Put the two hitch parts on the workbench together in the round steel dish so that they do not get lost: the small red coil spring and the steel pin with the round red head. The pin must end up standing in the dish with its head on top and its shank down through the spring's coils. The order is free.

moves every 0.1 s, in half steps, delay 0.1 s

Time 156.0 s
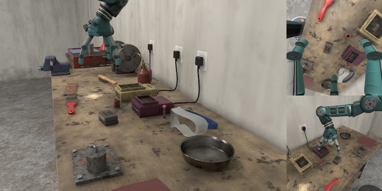C517 R456540499500600500594500534148t500416653i573542653m427542653e435463455

hold
R505502503499506497500t500506500i495497500m505497500
R514504507500516491500t500512500i490494500m510494500
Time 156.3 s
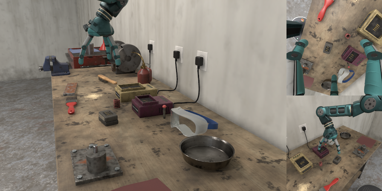C517 R457540499501600500594500533148t500417653i572541653m428541653e435463455

R520508510499522488500t500511500i490494500m510494500
R521506511499524488500t500509500i491495500m509495500
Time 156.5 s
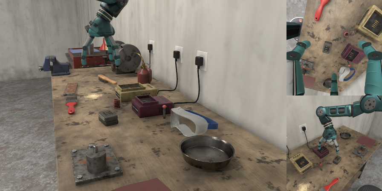C517 R459541500505600499597496525131t500426653i564537653m436537653e435463455

R521508511499526488500t500506500i491495500m509495500
R522506513500528487500t500505500i491495500m509495500
